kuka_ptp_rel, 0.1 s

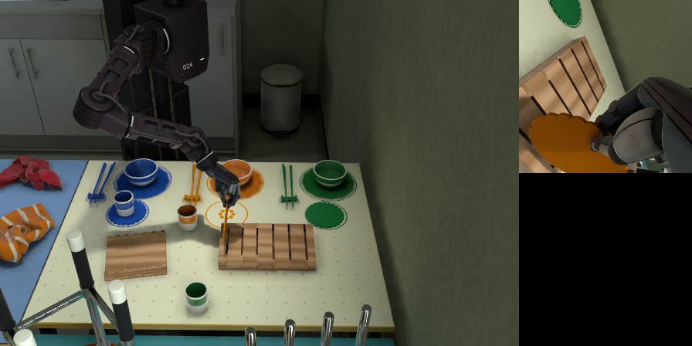R joints 83 67 -113 117 23 -43 37, 493 -257 161, 30 -36 -88, 77 64 0, 0, tips 13 35 104, 20 44 106, 5 44 105, -8 34 48, -18 34 43. Torso joints 722. Base. Camera 1325 -1107 1177, -51 61 -61, 76 65 1

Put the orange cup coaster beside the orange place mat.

PTP_REL {A1 2.45, A2 -1.81, A3 -1.20, A4 0.60, A5 7.06, A6 -2.48, A7 -3.02}
